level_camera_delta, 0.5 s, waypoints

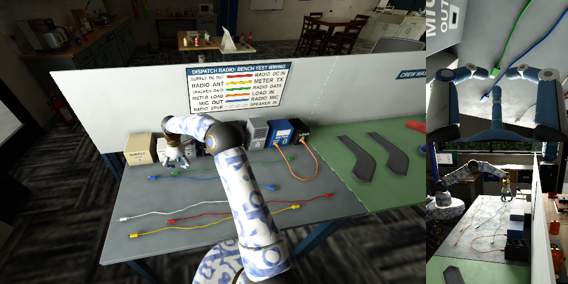R -174 662 560, -1 100 0, 6 0 -100, 34, tips 0 -25 132, 22 12 132, -22 12 133. Base. Head -10 42. Camera 722, 0 67 74, 100 0 0

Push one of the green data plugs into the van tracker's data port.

R481536499501490499500t500501500i499499500m501500500 B500500500
